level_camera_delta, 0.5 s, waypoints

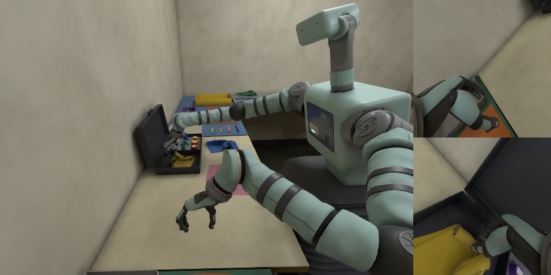R -198 507 996, 20 98 -1, -98 20 0, 0, tips 14 29 105, 18 41 105, 4 41 106. L -38 416 427, 0 100 0, 100 0 -1, 50, tips 13 -8 104, 18 -71 105, 4 -71 105. Base. Camera 548, -2 38 93, 100 4 0

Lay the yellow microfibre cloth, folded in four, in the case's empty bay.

R486516501501500499500t506541474i497473483m501484490 L500500500500500500499t500499500i500500500m500500500 B500500500
